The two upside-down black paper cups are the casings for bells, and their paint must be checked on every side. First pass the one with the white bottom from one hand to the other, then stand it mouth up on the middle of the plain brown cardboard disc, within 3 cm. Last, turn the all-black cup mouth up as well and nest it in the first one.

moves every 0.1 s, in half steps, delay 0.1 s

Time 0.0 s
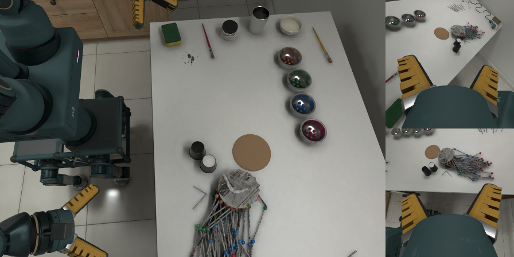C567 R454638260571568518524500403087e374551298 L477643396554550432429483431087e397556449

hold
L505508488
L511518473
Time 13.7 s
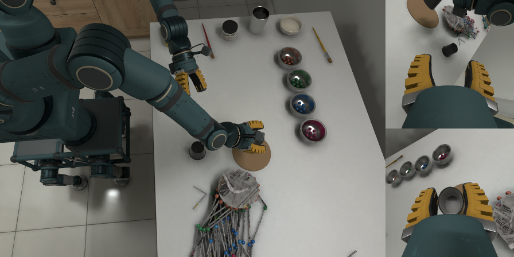C567 R553692323580558514508512401048e459600331 L500684360530552420431453444061e445635469

R514540495472488491500 L484514491517516471500
R510542497480492493500 L484514491517518473500
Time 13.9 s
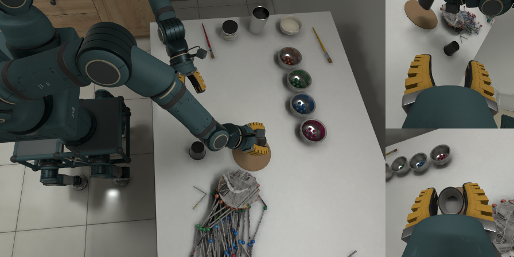C567 R555697323582557512513502401048e461605335 L498686359531554422423465446061e446630467

R504532498 L487514489517518473500e507490488
R500518498 L487514489515516471500
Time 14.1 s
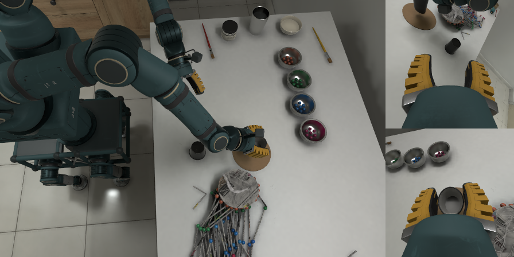C567 R555699323582556511514500401048e462609337 L497687358531555423418474449061e446629466

L485514487516516469500
L489520483515516473500
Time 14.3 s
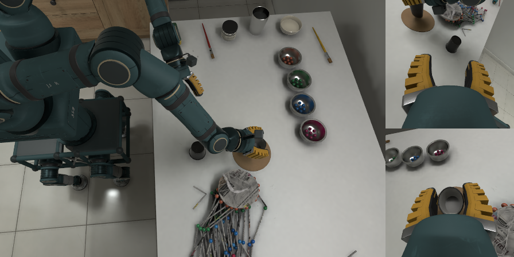C567 R555700322582556511513500401048e463610337 L495689356533556424412489454061e447632466

L493528474513514477500
L498528470509508484500
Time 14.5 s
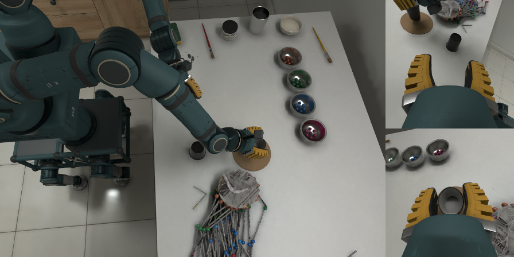C567 R555700322582556511513500401048e463610337 L495691354534557425410497457061e448635464

R500500500498500500500 L501518478
L503508488
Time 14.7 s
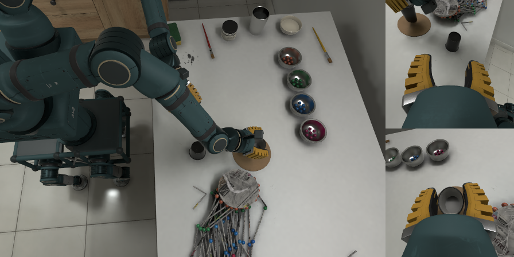C567 R555700323582556511513500401048e463610338 L495694351535557425409500458061e449639463

L502504496500500500500
hold
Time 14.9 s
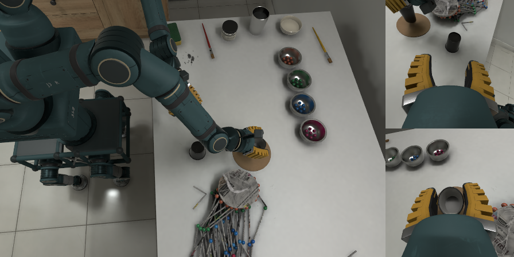C567 R555700322582556511513499401048e463610338 L495694351535557425409500458061e449640462

hold
hold
R498508498500500502500
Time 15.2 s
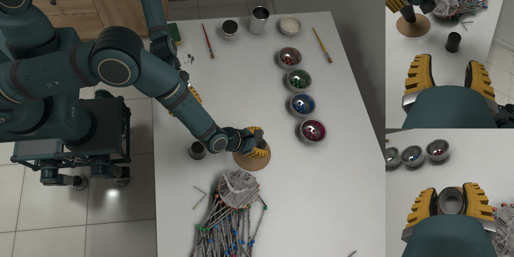C567 R555700322582556511513499401048e463610338 L495694351535557425409500458061e449640462

R498518494
R498524494
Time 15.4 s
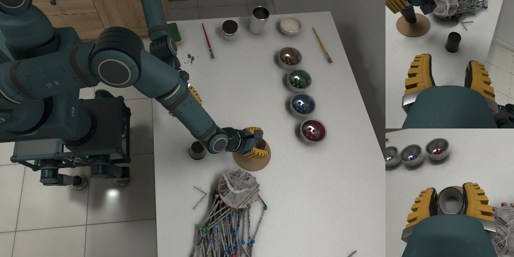C567 R554703322582557511513499401048e463611337 L495694351535557425409500458061e449640462

R498520498
R498516500
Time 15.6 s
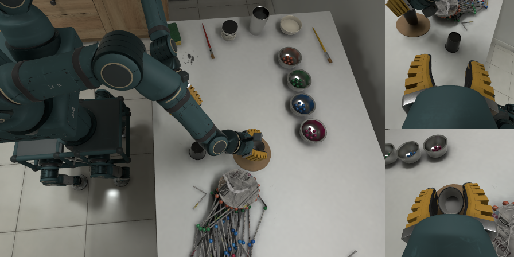C567 R554705322582557511513500401048e464612337 L495694351535557425409500458061e449640462

R500512500500500502521
hold
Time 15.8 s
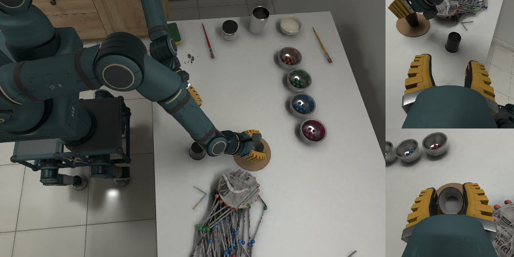C567 R554705322582557511513500401048e464613337 L495694351535557425409500458061e449640462

hold
hold
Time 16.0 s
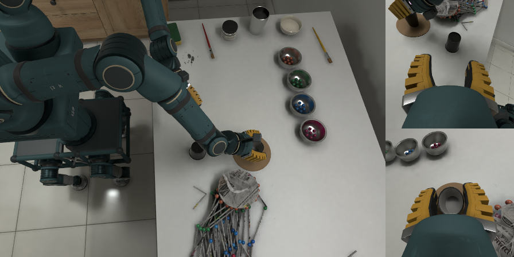C567 R554706322581557511513500401069e464614337 L495694351535557425409500458061e449640462

hold
hold
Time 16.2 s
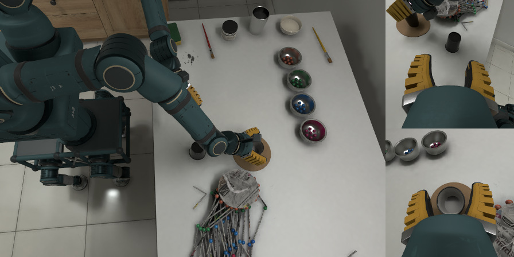C567 R554706321581557511513500401069e464614337 L495694351535557425409500458061e449640462

hold
hold
R486480497
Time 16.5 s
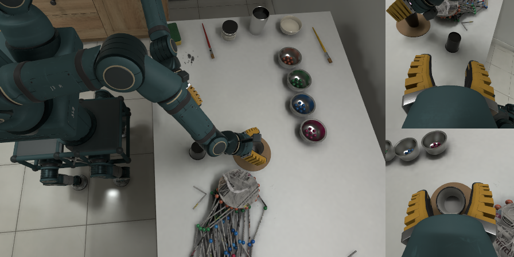C567 R554706321581557511513500401069e464614337 L495694351535557425409500458061e449640462

R470460496502500500500
R450440497510504502500
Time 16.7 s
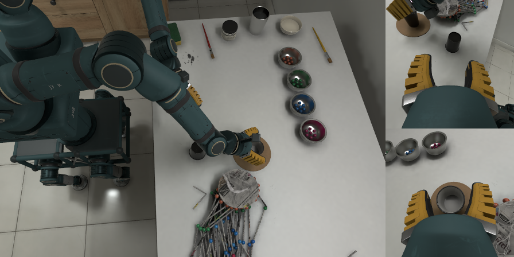C567 R551702321581557511513500401069e462609337 L495694351534557425409500458061e449640462

R432430499518508505500e462406490
R420428498524512507500
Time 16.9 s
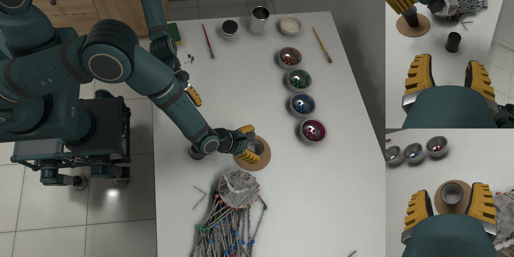C567 R544694321581558512510507401069e459599336 L495694351534557425409500458061e449640462

R416430500530514509500
R414432500534514510500
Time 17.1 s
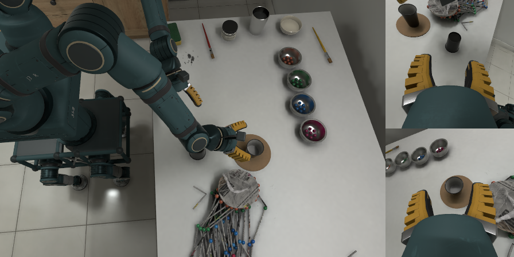C567 R535687321580559514504517402069e453588332 L495694351534557425409500458061e449640462

R412434500534514510500 L500500496
R408434501533514512500 L503502480500498500500
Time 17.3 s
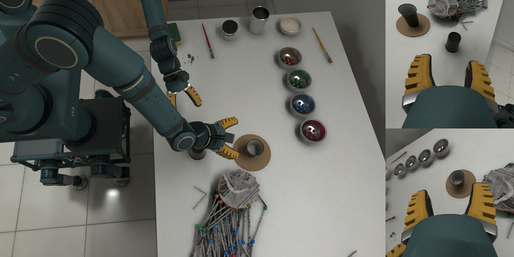C567 R526680320579560517498529404069e446578327 L495694351534557425409500458061e449640462

R408436501533514512500 L504506460500496500500
R410438499533514512500 L509514436500492500500
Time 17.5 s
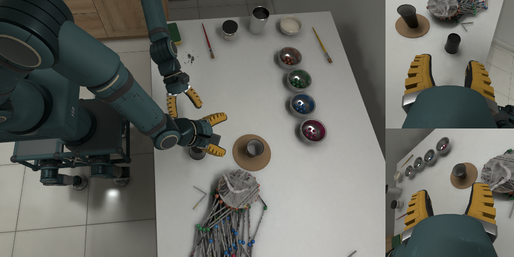C567 R516672321577560520492540409069e437570321 L495695347535557426410500457061e450643459

R410440501534514510500 L516520423500488500500
R410440501532514510500 L517524433500490500500
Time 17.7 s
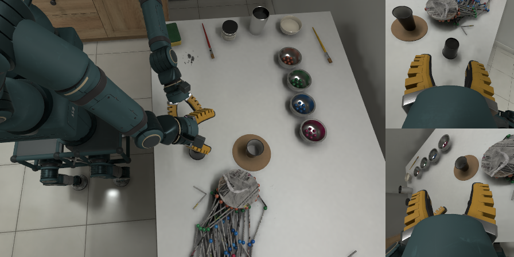C567 R503664321576560524484553417069e428563314 L498698336539557427412499452061e453650452

R410440501530512509500 L517524447500492498500
R422448500520508507500 L514518469
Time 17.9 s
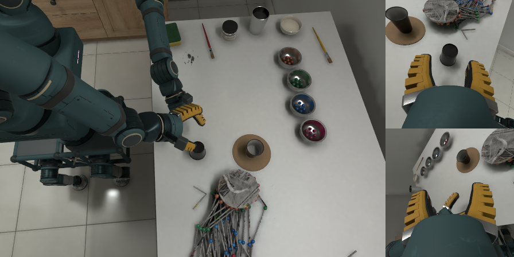C567 R496659321575560526480559422069e416558308 L499700333540557428413500451061e454654446

R436458501510504504500 L509512482e503516480
R458474502504502502500 Le500508494
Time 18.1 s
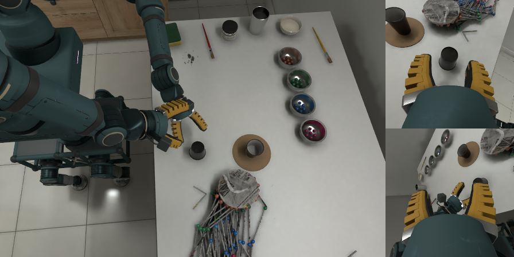C567 R489655321575560527478562425069e407555304 L500701330541557429413500450061e454656444

R478486501
R492496500
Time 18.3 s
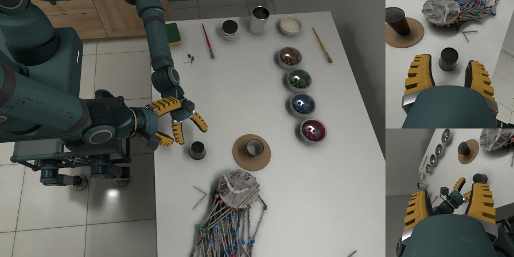C567 R486653321575560527477562425069e403554302 L500701330541557429413500450061e454656444

hold
L500500500
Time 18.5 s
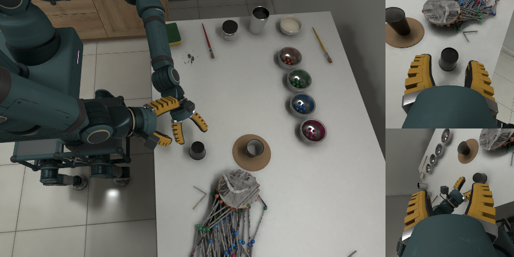C567 R486653321575560527477562425069e402554302 L500701330541557429413500450061e454656444

hold
L502502498
L506512490
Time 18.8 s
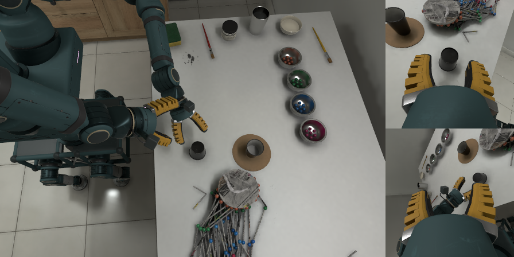C567 R486653321575560527477562425069e402554302 L500701330541557429413500450061e454656444

L511522479
L516530469
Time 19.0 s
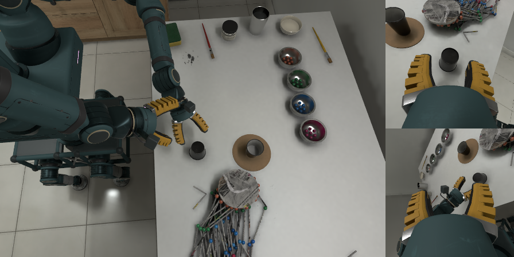C567 R486653321575560527477562425069e402554302 L501703329541557428413500450061e455657441

L520534465500500500497
L516528469
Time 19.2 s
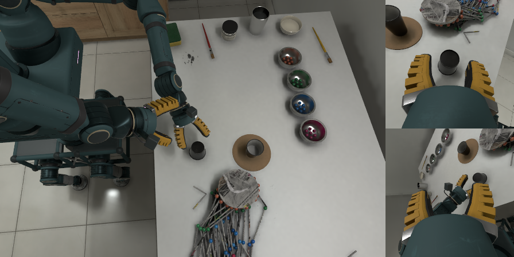C567 R486653321575560527477562425069e402554302 L503706325541557428413500450061e456659436

L513520477
L509512484
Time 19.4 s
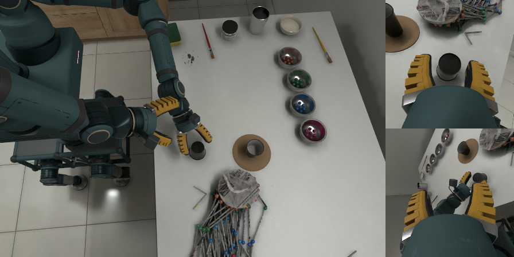C567 R486653321575560527477562425069e402554302 L505709322541557428413500450059e456660433

L504508490
L504504496
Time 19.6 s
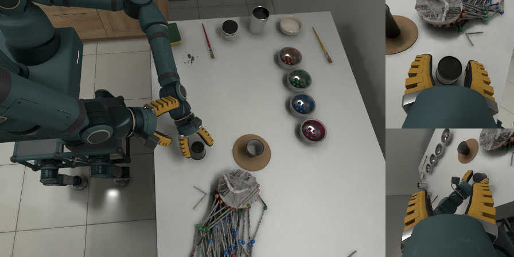C567 R486653321575560527477562425069e402554302 L505710321541557428413500450059e456660432

hold
hold
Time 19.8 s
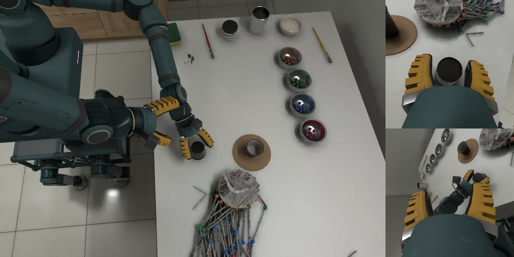C567 R486653321575560527477562425069e402554302 L506710320541556428413500450059e456660431

L500500500500500500478
hold
hold
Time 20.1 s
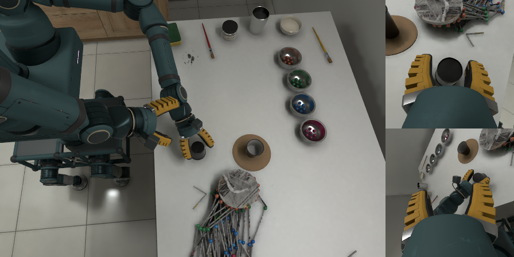C567 R486653321575560527477562425069e402554302 L506710320541556428413500450050e456660431

hold
hold
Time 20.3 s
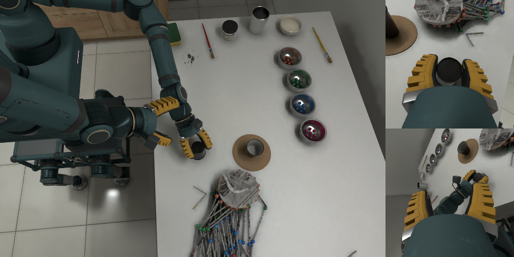C567 R486653321575560527477562425069e402554302 L506710320541556428413500450043e456660431

hold
hold
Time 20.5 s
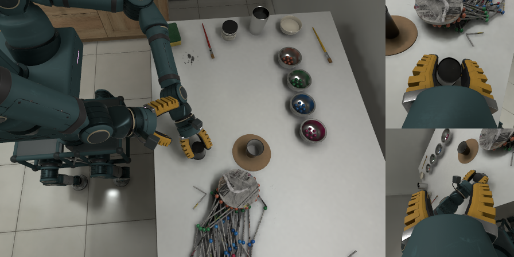C567 R486653321575560527477562425069e402554302 L506710320541556428413500450041e456660431

L500500500500500500495
hold
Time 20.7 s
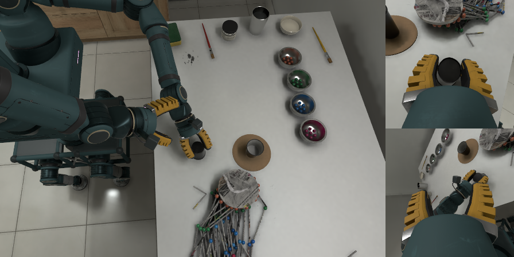C567 R486653321575560527477562425069e402554302 L506710320541556428413500450041e456660431

hold
hold
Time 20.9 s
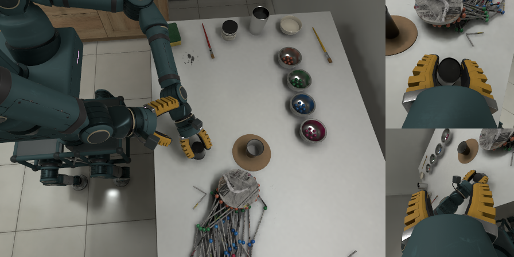C567 R486653321575560527477562425069e402554302 L506710320541556428413500450040e456660431

hold
hold
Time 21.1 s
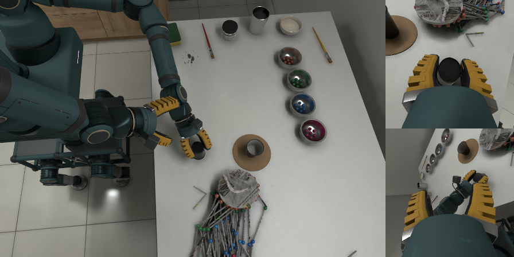C567 R486653321575560527477562425069e402554302 L506710320541556428413500450039e456660431

L500490500
L500480500500500502500
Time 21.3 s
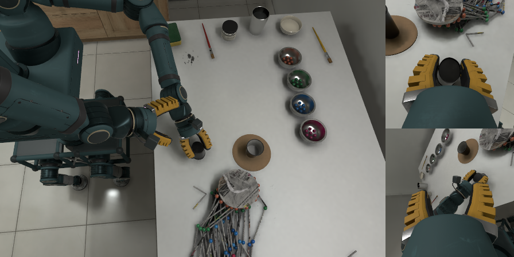C567 R486653321575560527477562425069e402554302 L506710320541556428413500450039e456660431

L502462502496494508500e502488508
L502452506489488513500
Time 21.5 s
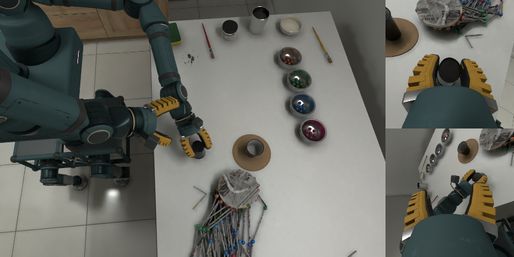C567 R486653321575560527477562425069e402554302 L506706320541557428414498449039e457658432

L503454510485482519500
L505466510483480523500
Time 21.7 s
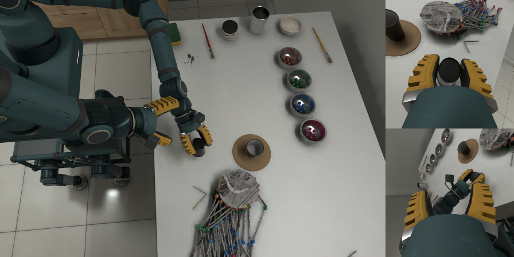C567 R486653321575560527477562425069e402554302 L506700322542555428419486442039e456658434

L505474510481480523500
L505476514481480523500
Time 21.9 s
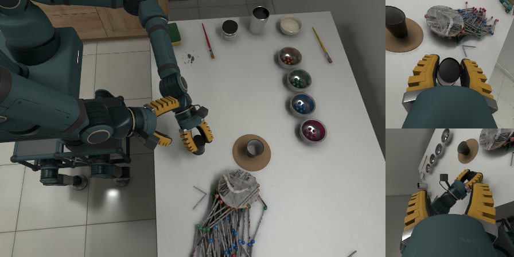C567 R486653321575560527477562425069e402554302 L507697323542554427426475438039e455660436

L507478516481478525500
R500498500 L509478516481478525500
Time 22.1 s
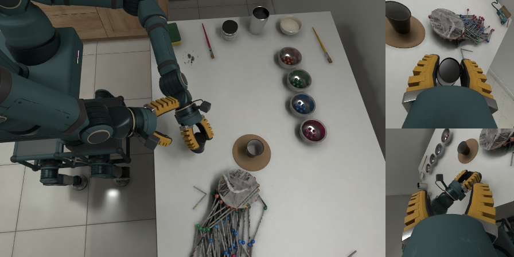C567 R486653321575560527477562425069e402554302 L508695325543553427432466435039e454662438

L507480516481478523500
L507480518481478523500
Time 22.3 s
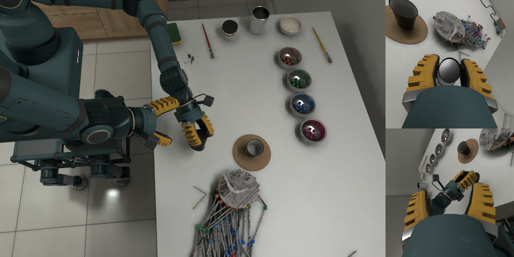C567 R486653321575560527477562425069e402553302 L508693326544552427440456433039e453665440

L509482518479478523500
L511482519481480523500e493506516
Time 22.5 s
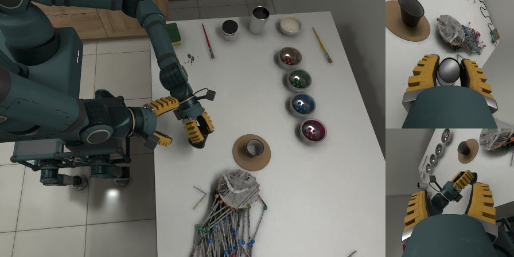C567 R486653321575560527477562425069e402553302 L510691329546550427453444432039e452668441

L509482520481480523500e495500516
R502502502502500500500 L509482520481478523500e497496516
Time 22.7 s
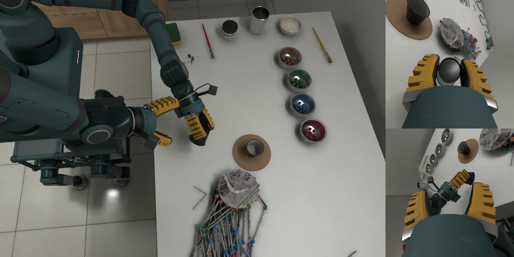C567 R486653321575560527477562425069e402553302 L510689331548549427464435433039e451668443

R510508506506502502500 L509484520481478523500e497496516
R519512511512506505500 L511484521481478525500e493506514
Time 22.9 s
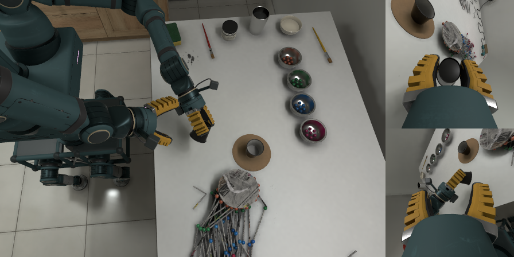C567 R487654322575560528476563426069e404554303 L511687333549548427472429435039e451667444

R525514515522510507500 L511486521481480525500e491510512
R523516517530514508500 L509486522481480525500e495500514
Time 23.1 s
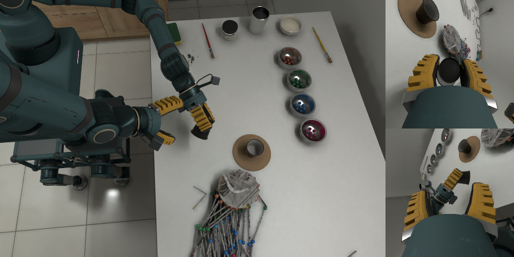C567 R489655323574560530472568432069e408555304 L512686335550547428484423439039e450669446

R523516513532514510500 L509484522481478523500e495500514
R523516513532514510500 L511486523481478523500
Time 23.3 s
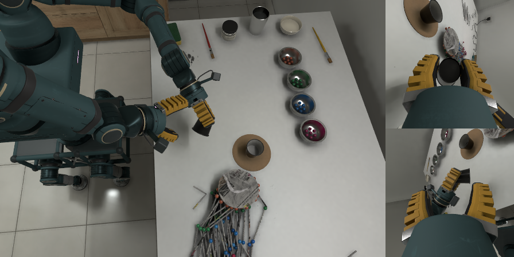C567 R492657325574559533466574442069e411556304 L513684337552547428496418443039e449668447

R525514515534514510500 L511486523481478525500e495500512
R523516515532514510500 L511486523481480525500e497496512
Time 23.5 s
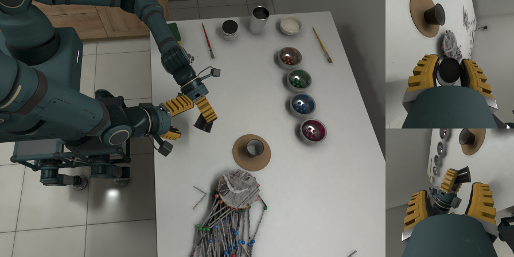C567 R495658326574557536461579454069e415558304 L515682340553546429508414450039e449669449

R523514513532516510500 L511488523483480523500e494506510
R521514513532516510500 L509488520483478523500e496504510
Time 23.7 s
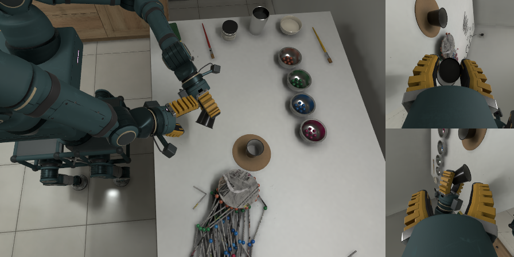C567 R498660328574555539454583469069e419560304 L516681343555546431522412459039e448669450

R523514515532514510500 L511486521481478523500e499492512
R523514515532514510500 L511486523481478523500
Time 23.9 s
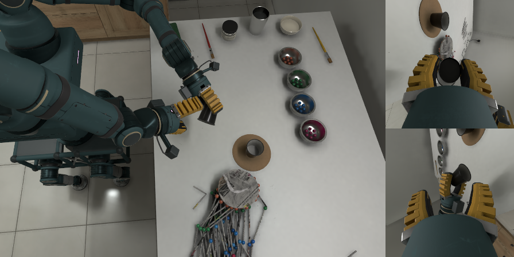C567 R500662330574554541451584478069e422562304 L517680345556546432531411465039e448669451

R523514515532514510500 L511488525481480523500
R523516515532514508500 L511488525481480523500e493502512
